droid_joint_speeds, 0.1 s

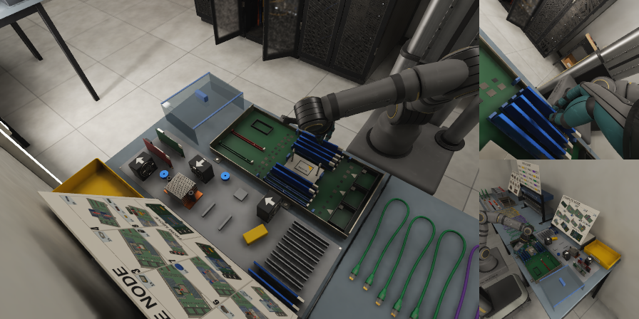R joints -36 29 -77 104 7 101 133, 292 -154 48, 0 10 -99, -100 4 0, 1, tips 12 33 104, 17 45 105, 3 47 105. Torso joints 368. Base. Camera 824 6 684, -42 -40 -81, -63 78 -5

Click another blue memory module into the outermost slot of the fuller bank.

[-0.10, 0.00, -0.05, 0.05, -0.02, -0.07, 0.08, 1.00, 0.000, 0.000, 0.000, 0.000, 0.000, 0.000, 0.000, 0.000, 0.000, 0.000, 0.000, 0.000, 0.00]
